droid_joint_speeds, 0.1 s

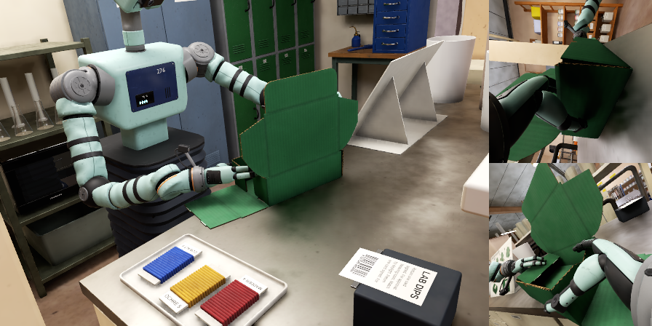R joints 23 14 -8 96 87 -42 36, 550 -59 64, 11 99 -13, 98 -9 15, 81, tips 13 -18 99, 18 96 100, 9 102 98. L joints 53 33 -22 60 133 -71 -92, 643 127 56, 57 -51 -65, 24 86 -46, 50, tips 12 -9 105, 18 -75 106, 3 -69 105. Torso joints 265. Base. Camera 1176 -693 456, -65 65 -39, 73 68 -9

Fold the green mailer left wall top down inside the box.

[0.00, 0.00, 0.00, 0.00, 0.00, 0.00, 0.00, 0.00, 0.000, 0.000, 0.000, 0.000, 0.000, 0.000, 0.000, 0.000, 0.000, 0.00, 0.03, -0.04, 0.06, -0.09, 0.06, 0.03, 0.34, 0.010, 0.003, 0.000, 0.000, -0.075, -0.005, 0.000, 0.000, 0.000, 0.000, 0.000, 0.000, 0.00]
